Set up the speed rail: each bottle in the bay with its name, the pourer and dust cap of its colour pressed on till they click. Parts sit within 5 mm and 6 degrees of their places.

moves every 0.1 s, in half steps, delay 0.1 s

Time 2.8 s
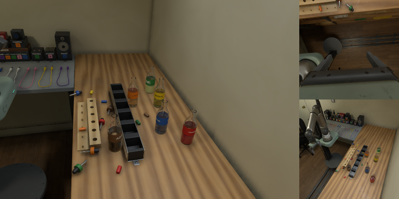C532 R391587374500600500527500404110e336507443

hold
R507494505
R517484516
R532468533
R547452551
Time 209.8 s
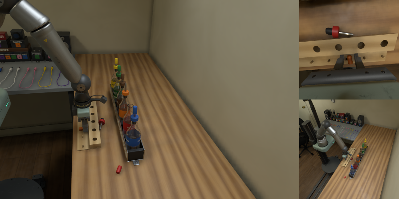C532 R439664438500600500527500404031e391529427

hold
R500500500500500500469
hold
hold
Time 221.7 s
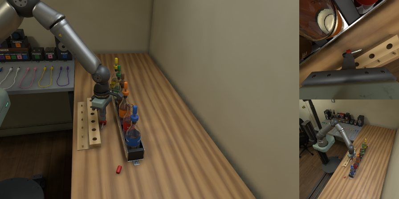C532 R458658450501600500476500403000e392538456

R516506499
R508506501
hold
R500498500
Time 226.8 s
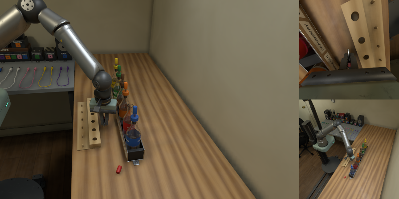C532 R460659444500600507400500499008e394544463

R512438460475454496500
R515438453472446492500
R520440450472442490500
R524442450471442486500
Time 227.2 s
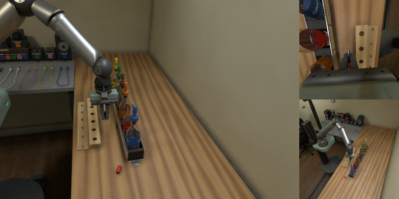C532 R463645435504599490406501465008e388538464

R527442451475442484500
R529440455477442481500
R530442457480444479500
R532442462482444477500
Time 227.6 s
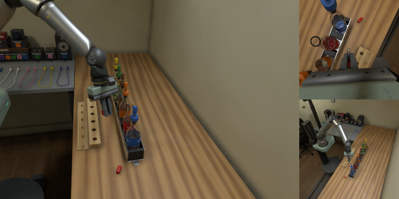C532 R469632425524594477431500428008e381529459

R535440466483444472500
R536440474487446468500
R538442482488456463500
R539444490489466459500
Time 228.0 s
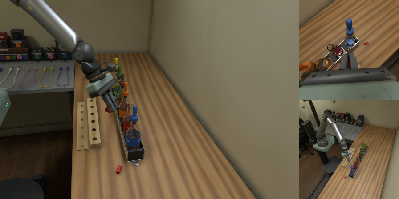C532 R477619417552584482467500405008e373519445

R539446504488474451500
R538444512489480441500
R537454530492484436500e510502448
R535468543496484436500
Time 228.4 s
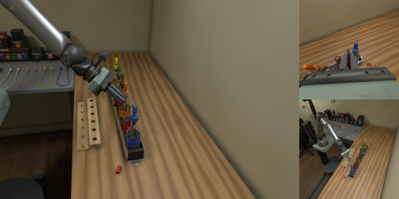C532 R485606417581557490488499401008e369514429

R530488546499484441500
R521506545500484447500
R512522535502488459500
R505530521501492471500
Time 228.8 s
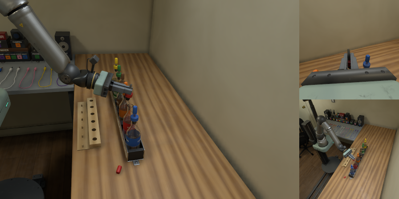C532 R491603427599517500500500400008e380520425

R502526512499496484500
R501520506
hold
R500504500
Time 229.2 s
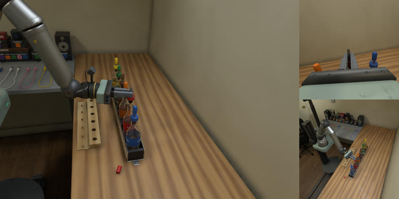C532 R492608430600503503503500400008e389528426

hold
hold
hold
R500504500502498500500
R500508500
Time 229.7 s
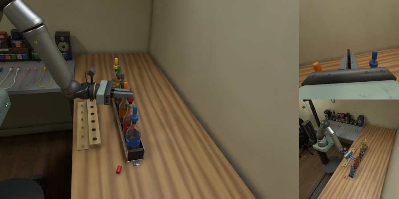C532 R492609430600503503503500400008e390528426

R500516500
R500524500
R500528500
R500530500
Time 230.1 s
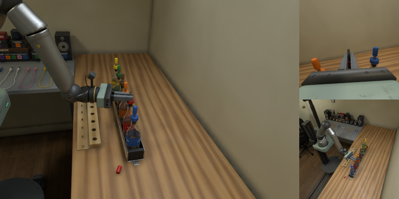C532 R492613430600503504504501400008e392530426

R500530500
R500526500
R500530500
R500534500
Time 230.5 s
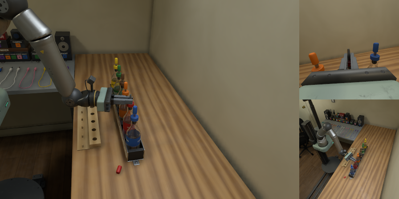C532 R492616430600500504504500400008e396534426

R500534500
hold
hold
R500518500
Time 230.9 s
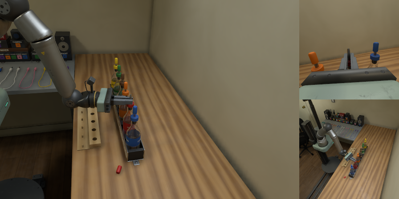C532 R492616430600499504504500400008e397535426

R500504500
R500500500
R500500500501500504524
hold
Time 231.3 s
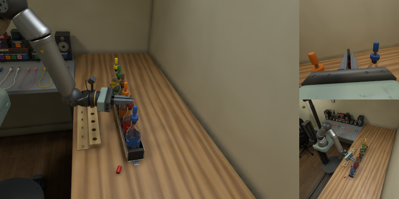C532 R492616430600502504504500400009e395533426

hold
hold
hold
hold
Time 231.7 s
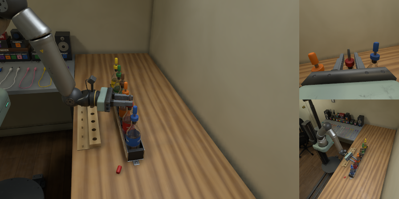C532 R492616430600502504504501400032e395533426

R492498501
R482494499498500502500
R471492495497502509500
R464494488499504518500
